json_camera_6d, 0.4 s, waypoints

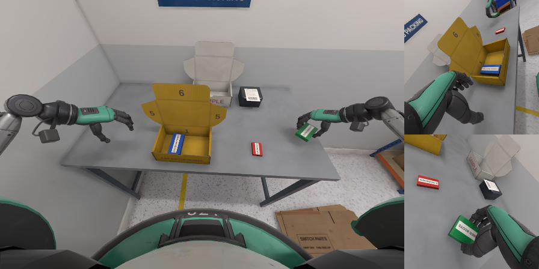R 486 -18 625, 0 60 80, -68 -59 44, 53, tips 16 11 124, 21 79 125, 4 78 125, -13 78 122, -27 75 109. L -306 -5 496, 5 55 83, -78 55 -31, 73, tips 15 -3 124, 21 -90 125, 4 -91 125, -13 -91 122, -27 -89 109. Base. Head 0 52. Camera 1418, 0 -60 -80
{"right": {"position": [0.486, -0.018, 0.625], "rotation": [-0.736, 0.541, -0.408, -0.677, -0.586, 0.445], "gripper": 0.053, "thumb": [0.016, 0.011, 0.124], "index": [0.021, 0.079, 0.125], "middle": [0.004, 0.078, 0.125], "ring": [-0.013, 0.078, 0.122], "little": [-0.027, 0.075, 0.109]}, "left": {"position": [-0.306, -0.005, 0.496], "rotation": [0.626, 0.633, -0.456, -0.778, 0.547, -0.309], "gripper": 0.073, "thumb": [0.015, -0.003, 0.124], "index": [0.021, -0.090, 0.125], "middle": [0.004, -0.091, 0.125], "ring": [-0.013, -0.091, 0.122], "little": [-0.027, -0.089, 0.109]}, "base": [0.000, 0.000, 0.000], "head": [-0.001, 0.899]}

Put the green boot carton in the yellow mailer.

{"right": {"position": [0.439, -0.040, 0.575], "rotation": [-0.727, 0.548, -0.413, -0.686, -0.579, 0.440], "gripper": 0.038, "thumb": [0.016, 0.023, 0.123], "index": [0.021, 0.073, 0.125], "middle": [0.004, 0.074, 0.125], "ring": [-0.012, 0.075, 0.122], "little": [-0.028, 0.074, 0.109]}, "left": {"position": [-0.306, -0.005, 0.496], "rotation": [0.626, 0.633, -0.456, -0.778, 0.547, -0.309], "gripper": 0.072, "thumb": [0.015, -0.004, 0.124], "index": [0.021, -0.090, 0.125], "middle": [0.004, -0.090, 0.125], "ring": [-0.013, -0.091, 0.122], "little": [-0.028, -0.093, 0.107]}, "base": [0.000, 0.001, 0.000], "head": [-0.002, 0.899]}
